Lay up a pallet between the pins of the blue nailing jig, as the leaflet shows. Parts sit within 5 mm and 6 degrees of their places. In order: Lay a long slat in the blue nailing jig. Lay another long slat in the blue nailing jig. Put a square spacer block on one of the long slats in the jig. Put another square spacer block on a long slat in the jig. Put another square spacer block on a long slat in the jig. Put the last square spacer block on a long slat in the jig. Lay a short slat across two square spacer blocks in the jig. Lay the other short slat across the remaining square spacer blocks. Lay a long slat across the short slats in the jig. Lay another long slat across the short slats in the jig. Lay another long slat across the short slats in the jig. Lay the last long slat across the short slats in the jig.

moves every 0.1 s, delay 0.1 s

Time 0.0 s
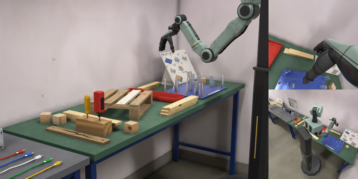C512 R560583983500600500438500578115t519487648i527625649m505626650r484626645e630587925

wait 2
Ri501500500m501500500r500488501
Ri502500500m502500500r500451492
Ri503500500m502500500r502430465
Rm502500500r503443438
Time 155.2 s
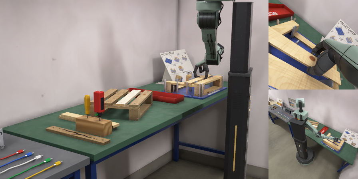C512 R628639989498600498418500557053t519520649i531591650m509592650r487552567e631588895

hold
Rt500496500i500504500m500504500
Rt500493500i500507500m500508500r500498505
Rt500494500r500497508
Rt500497500m500503500r500498509
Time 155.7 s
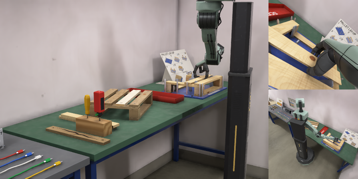C512 R628639989499600497418500557061t519516649i531596650m509596650r487551568e631587896

Rt500499500r500499507
Ri499500500
R498495498r500500502
R494483494500499500500r500500501
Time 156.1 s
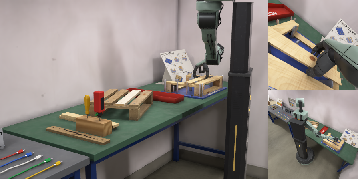C512 R628639989499600497418500557066t519514649i531599650m509599650r487549578e631587896

R486475487500497500500
R474479476500495500500
R463486468500493500500
R454492459500490500500
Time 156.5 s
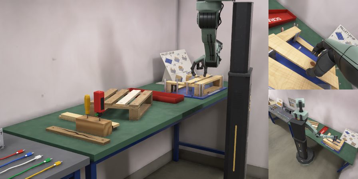C512 R622630983499600498416500554067t519513649i530599650m509599650r487548579e628592892

R448497453500489500500
R446500451499488501500
R445501450499488501500
R445501450499488500500
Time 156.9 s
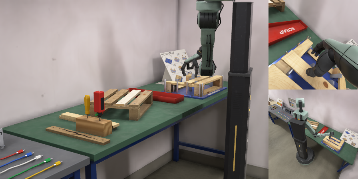C512 R601628964500600499408500540067t519513649i530599650m509599650r487548579e618605879

R445501450499488500500
R445500450499489501500
R445501450499489501500
R446501450499488501500
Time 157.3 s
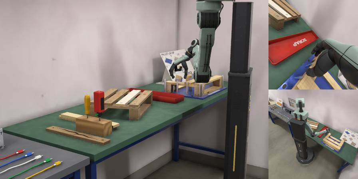C512 R577628942500600500403500524067t519513649i530599650m509599650r487548579e608613865

R446500450499488501500
R446500449499488501500
R447501449499488501500
R448501448499489501500
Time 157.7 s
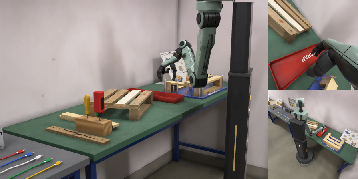C512 R557628922501600500400500509067t519513649i530599650m509599650r487548579e601618853

R448500447499489501500
R448500447499488501500
R449500447499488501500
R450501446499488501500
